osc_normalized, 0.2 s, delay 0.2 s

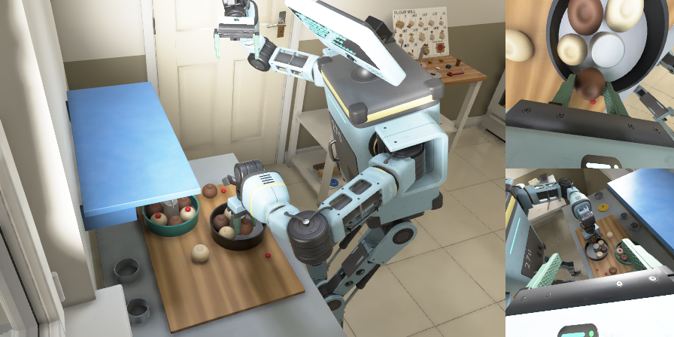R 420 -195 520, 3 82 -57, 100 -3 1, 110. L 418 119 88, 0 0 -100, -90 -43 0, 50. Base. Camera 611 1079 1052, -16 -78 -60, -99 16 6

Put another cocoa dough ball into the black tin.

[0.000, 0.000, 0.000, 0.000, 0.000, 0.000, -1.00, 0.002, 0.003, -0.081, 0.000, 0.000, 0.000, 0.11, 0.000, 0.000, 0.000]
